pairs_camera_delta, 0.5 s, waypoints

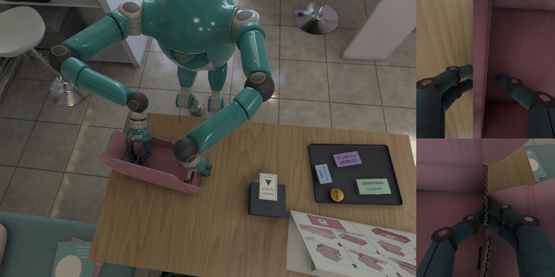R -268 85 893, -11 89 43, -98 -15 8, 0, tips 0 -7 146, 12 8 148, -12 7 146. L -41 120 881, 10 37 92, -96 -21 19, 31, tips 0 25 145, 12 -24 146, -12 -24 146. Base. Camera 891, -5 -37 -93

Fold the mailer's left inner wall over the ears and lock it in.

R: position x=-1 y=+2 z=+5 rotation rx=+0.7 ry=-0.1 rz=-0.1 thumb thumb_x=+0 thumb_y=+12 thumb_z=-5 index index_x=+0 index_y=-12 index_z=-5 middle middle_x=+0 middle_y=-8 middle_z=-4 | L: position x=-8 y=+0 z=+6 rotation rx=-2.1 ry=+6.4 rz=-2.4 thumb thumb_x=+0 thumb_y=+0 thumb_z=+0 index index_x=+0 index_y=+0 index_z=+0 middle middle_x=+0 middle_y=+0 middle_z=+0 | base forward=+0 left=+0 turn_left=+0.0
